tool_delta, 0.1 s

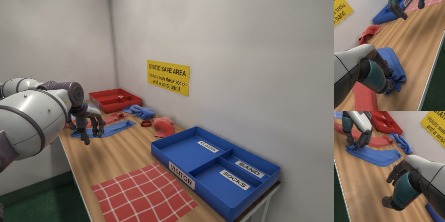R -320 387 689, 0 100 0, 24 0 97, 44, tips 21 26 153, 30 90 155, 6 90 154. L -479 454 884, 6 100 -1, -100 6 4, 1, tips 21 -42 154, 31 -63 155, 7 -63 154. Base. Camera 477, 0 36 93, 100 -1 0

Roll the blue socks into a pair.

R500500500500500500501t500500500i500500500 L500499501499500500499t504465486i497523489m500510495 B500500500
